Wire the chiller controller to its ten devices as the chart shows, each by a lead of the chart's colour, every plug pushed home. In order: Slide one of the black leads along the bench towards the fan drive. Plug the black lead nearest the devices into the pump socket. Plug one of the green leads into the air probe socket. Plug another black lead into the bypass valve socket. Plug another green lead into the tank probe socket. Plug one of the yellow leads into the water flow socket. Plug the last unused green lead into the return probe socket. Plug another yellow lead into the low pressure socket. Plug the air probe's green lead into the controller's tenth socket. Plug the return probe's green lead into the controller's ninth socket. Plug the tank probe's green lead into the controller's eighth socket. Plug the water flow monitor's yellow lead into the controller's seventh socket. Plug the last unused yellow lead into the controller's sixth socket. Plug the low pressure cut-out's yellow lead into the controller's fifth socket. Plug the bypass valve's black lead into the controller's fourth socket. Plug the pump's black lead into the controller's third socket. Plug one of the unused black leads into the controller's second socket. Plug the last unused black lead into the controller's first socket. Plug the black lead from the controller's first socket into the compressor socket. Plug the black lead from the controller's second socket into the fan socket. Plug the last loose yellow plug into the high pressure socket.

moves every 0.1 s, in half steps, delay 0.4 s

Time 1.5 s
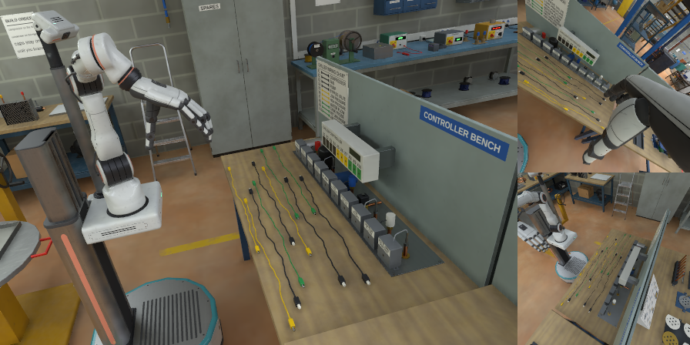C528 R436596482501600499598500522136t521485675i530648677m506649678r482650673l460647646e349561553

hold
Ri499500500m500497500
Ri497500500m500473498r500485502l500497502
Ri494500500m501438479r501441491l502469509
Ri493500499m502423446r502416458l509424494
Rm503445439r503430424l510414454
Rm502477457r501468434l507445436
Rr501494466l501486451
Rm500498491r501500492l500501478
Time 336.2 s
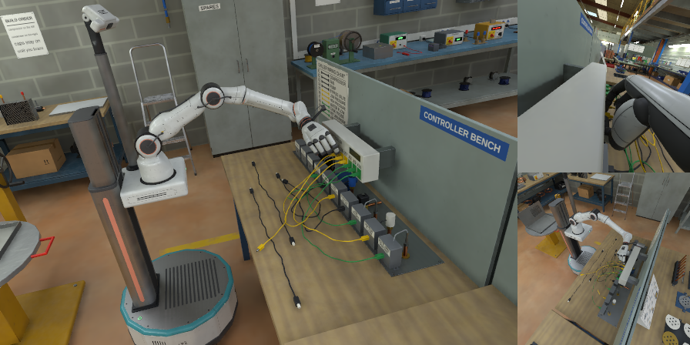C528 R572684605547583470502465406000t521553654i529583657m509564589r486560580l469559572e441609635

R491490502t500500499
R486480505
R478472506497498500500i500499499
R470468505492496499500t501499500i499499499m500499504r500499502l500499502
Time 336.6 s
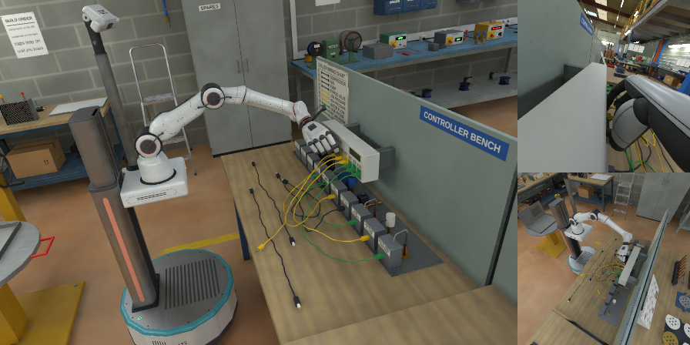C528 R572684605547583470502465406001t521552654i528585657m509564589r486560580l469559572e441609635

R464474505486492499500t502498501i498500500m500498509r500496504l501496504
R463484503479488497500t503496501i498502500m500497511r500498508l501497507
R459490501473482497500i498502500m500499510l501499505
R454490503473478497500m500500507r500500504l501500503
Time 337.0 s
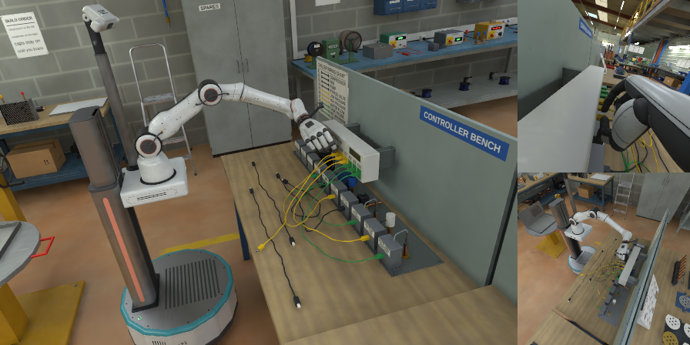C528 R568679606548582468504462408000t521552653i528584656m509563590r486559580l469559572e437603635

R450488501475474495500m500501504r500500503l501500502
R448488498476472494500m500501502r500500503l500500502
R446490496479470494500m500501501r500500503l500500502
R446488496485468495500r500500503l500500502
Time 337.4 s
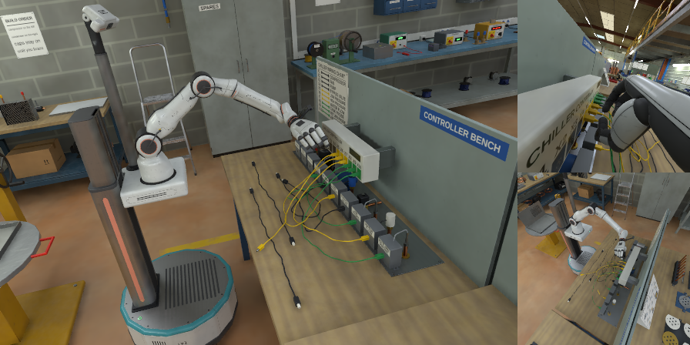C528 R561676607553576461513448416003t524549654i526586656m509561602r486557587l469556579e432596636

R445486495489466494500m500500501r500500503l501500502
R442486495492466494500l501500503
R439490494496464495500
R442490498499462496500
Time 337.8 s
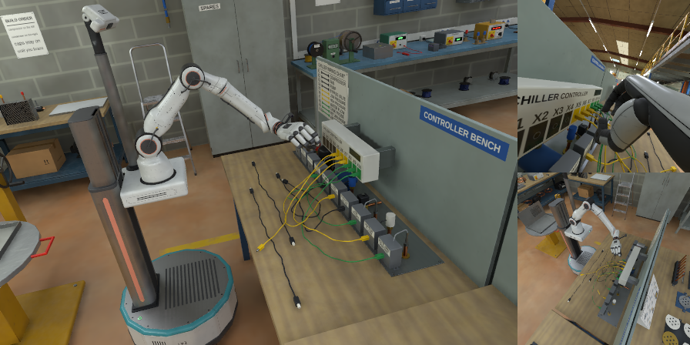C528 R550673607565566462527434430005t524548654i526586656m509562605r486557591l469556581e423585634

R448494501505464496500
R453500504507464496500
R457506508510464499500
R461512513511464504500
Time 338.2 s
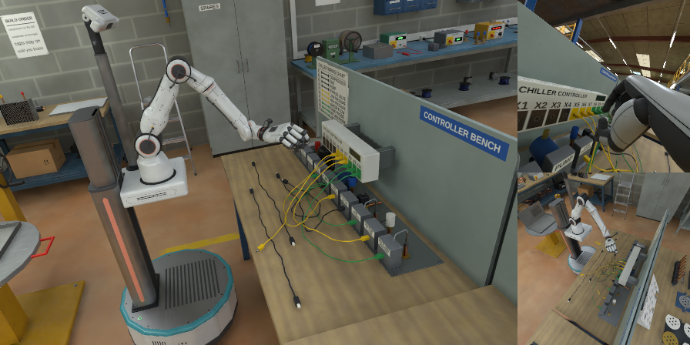C528 R537670608577561480543428446004t524548654i526586656m509562605r486557594l470556584e409574625

R468518518512464505500
R474524522514464507500
R481526524515466508500
R484530527515466511500
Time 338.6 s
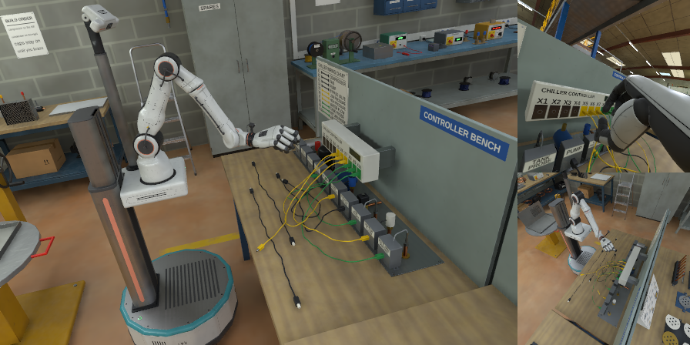C528 R528671612579561505556431455004t524548654i525586656m509562605r486557594l470556584e402569619

R488532529513466512500
R491532529512466514500
R490532528510466515500
R491532526508466515500
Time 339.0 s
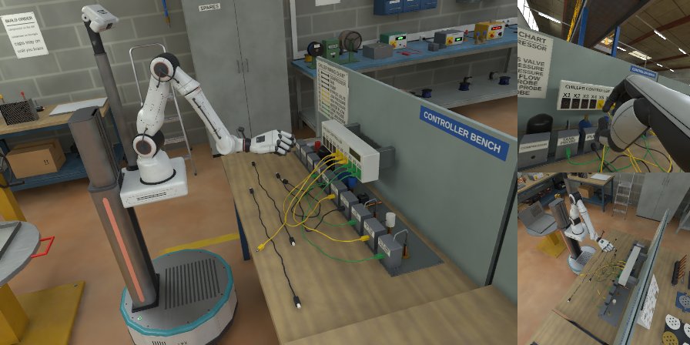C528 R523678619570564531571439465004t524548654i526586656m509562605r486557594l470556584e403570613

R494532527506466516500
R495534525505466517500
R497534521502468517500
R498534523499468517500
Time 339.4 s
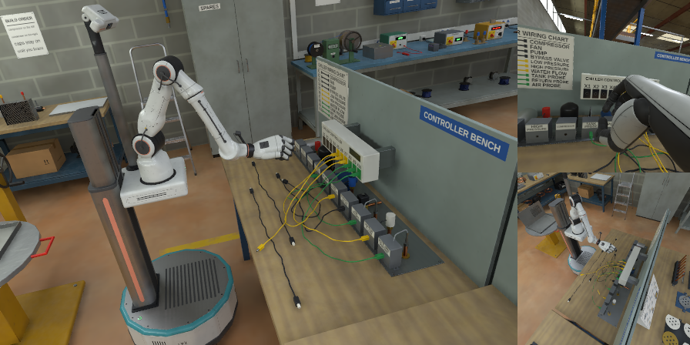C528 R520685626555567549583448479004t524548654i526586656m509562605r486557594l470556584e406572609

R498534523493468517500
R500534521490468516500
R500534521489468515500
R500536521486468515500
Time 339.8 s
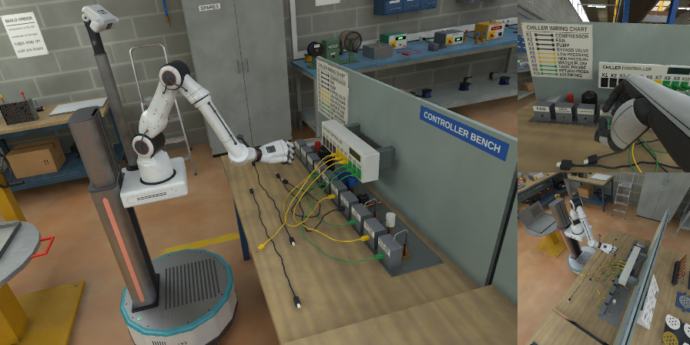C528 R517695634528572563592461503004t524548654i526586656m509562605r486557594l470556584e414578604

R499536520483470514500
R499534520481472514500
R497534518479474513500
R499532520478474511500
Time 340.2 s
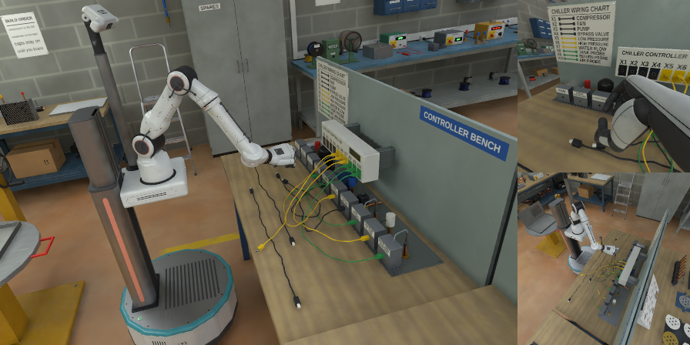C528 R515704639503579561592475528004t524548654i525586656m509562605r486557594l470556584e421584603

R499528517480478507500
R498524515481482506500
R498516510486488505500
R498508507491492502500
